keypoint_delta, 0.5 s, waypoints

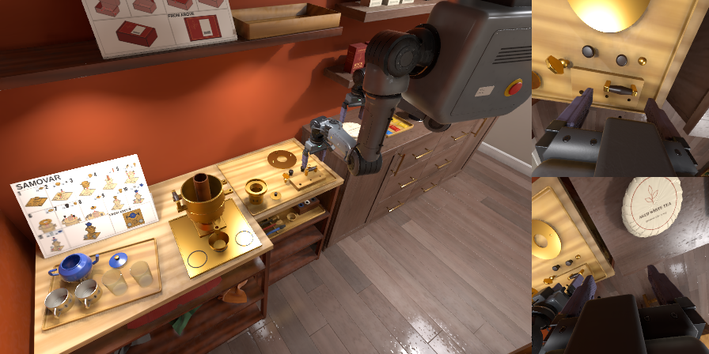R 444 678 1201, 0 100 0, 96 0 28, 94. L 256 844 1055, 0 100 0, 86 0 50, 94. Base. Camera 1732, 2 67 74, 100 -3 0

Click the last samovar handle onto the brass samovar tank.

R500500500 L501558499499501501500501499 B500500500
